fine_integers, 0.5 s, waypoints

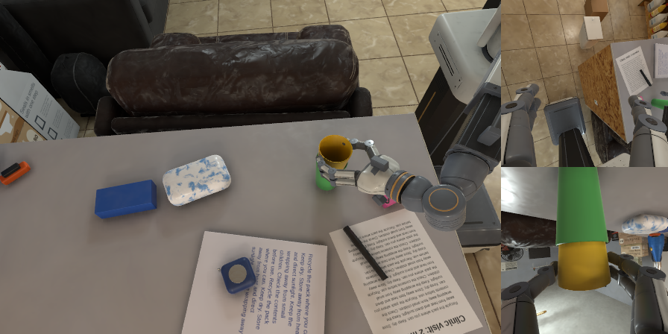R 287 -636 144, -72 -61 -34, 64 -77 2, 64, tips 0 -42 145, 12 38 147, -12 39 147. L 547 -53 318, 22 -34 -92, -25 -93 28, 126, tips 0 75 145, 12 -74 147, -12 -74 147. Camera 670 -778 777, -50 -7 -87, 2 100 -9
28692,-63579,14396,21527,7635,-14976,6415,0,-4249,14527,1152,3848,14656,-1152,3905,14676,54706,-5348,31787,27831,-3069,3697,12610,0,7516,14544,1151,-7410,14652,-1152,-7410,14652

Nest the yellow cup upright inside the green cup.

28648,-63582,13458,21564,7648,-14935,4950,0,-2895,14430,1152,2660,14522,-1151,2829,14571,54676,-5332,31812,27832,-3061,3706,12610,0,7516,14544,1151,-7410,14652,-1152,-7410,14652
